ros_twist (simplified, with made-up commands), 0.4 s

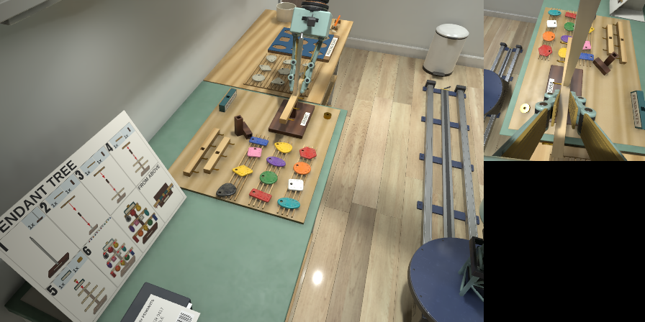R 821 -70 980, 0 47 -88, 100 1 0, 21. Base. Camera 605 1036 1656, 26 -68 -68, -93 -36 0

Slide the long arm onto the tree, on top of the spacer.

twist: {linear: {x: 0.000, y: 0.000, z: 0.000}, angular: {x: 0.01, y: 0.00, z: 0.00}}
gripper: {position: 0.036}
cmd_vel: {linear: {x: 0.000, y: 0.000}, angular: {z: 0.000}}
